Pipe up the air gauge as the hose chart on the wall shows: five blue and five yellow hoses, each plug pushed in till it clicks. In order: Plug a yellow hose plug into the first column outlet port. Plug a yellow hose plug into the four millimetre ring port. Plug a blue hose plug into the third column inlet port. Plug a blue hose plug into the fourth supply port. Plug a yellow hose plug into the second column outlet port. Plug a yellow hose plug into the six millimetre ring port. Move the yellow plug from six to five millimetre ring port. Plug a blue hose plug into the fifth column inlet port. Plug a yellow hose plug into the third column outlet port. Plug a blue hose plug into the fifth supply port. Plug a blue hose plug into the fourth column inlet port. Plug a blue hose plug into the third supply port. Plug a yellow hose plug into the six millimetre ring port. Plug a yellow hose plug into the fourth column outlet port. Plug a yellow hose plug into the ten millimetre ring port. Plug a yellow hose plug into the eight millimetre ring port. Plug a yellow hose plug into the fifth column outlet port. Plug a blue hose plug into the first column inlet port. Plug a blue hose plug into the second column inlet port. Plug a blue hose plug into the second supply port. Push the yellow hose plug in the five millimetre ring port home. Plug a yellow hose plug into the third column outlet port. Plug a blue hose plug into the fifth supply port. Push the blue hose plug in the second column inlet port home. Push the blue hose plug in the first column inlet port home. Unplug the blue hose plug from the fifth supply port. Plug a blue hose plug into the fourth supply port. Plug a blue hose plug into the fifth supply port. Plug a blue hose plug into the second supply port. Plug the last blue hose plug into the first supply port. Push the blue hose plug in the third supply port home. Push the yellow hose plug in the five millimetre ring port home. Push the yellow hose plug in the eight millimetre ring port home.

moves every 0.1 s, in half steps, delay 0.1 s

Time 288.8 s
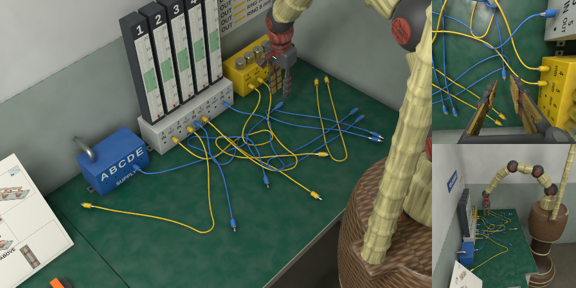C548 R536776559504600504433500574032e562629492

hold
hold
hold
hold
R506514503500498502488
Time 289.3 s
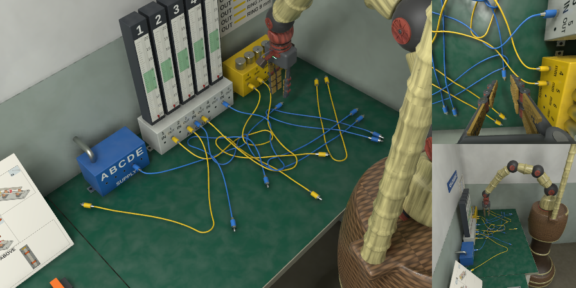C548 R536776559504600504433500574032e562629492

R511532509499498504500
R513548508497498505500
R509548509498496502500
R506540503
R504526499500500502493
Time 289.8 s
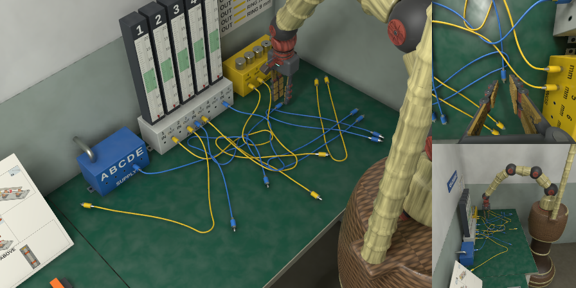C548 R538787562502600501431500573024e563636496

R504512497
R501502496
R492496489
R481496478
R476502473
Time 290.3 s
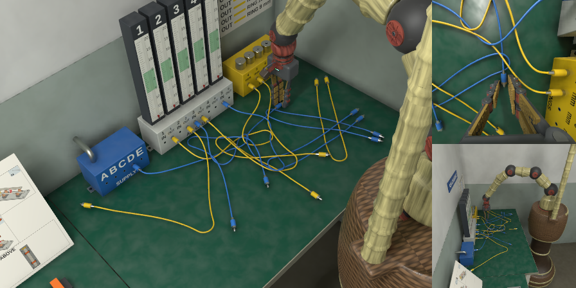C548 R537790560501600502432500573021e563639497

R479504477
R488502486
hold
hold
hold
